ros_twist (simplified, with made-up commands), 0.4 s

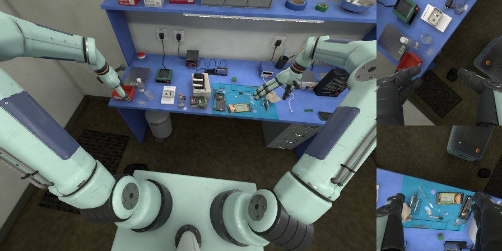R 660 -391 201, -3 17 -98, -21 96 18, 152, tips 0 -93 177, 15 91 178, -15 91 178. L 559 410 251, 25 -3 -97, -74 -65 -18, 85, tips 0 55 177, 15 -53 178, -15 -53 178. Camera 38 7 829, 52 6 -85, 11 -99 0

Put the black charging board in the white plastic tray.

finished: true
